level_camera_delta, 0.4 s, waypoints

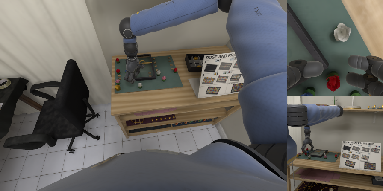R -70 644 575, 1 100 0, -48 0 -88, 36, tips 0 -30 159, 15 29 161, -15 28 160. Base. Head -6 57. Camera 720, 0 84 55, 100 0 0

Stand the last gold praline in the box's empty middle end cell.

R372504446500506501501t500500500i500500500m500500500 B500500500 E501500
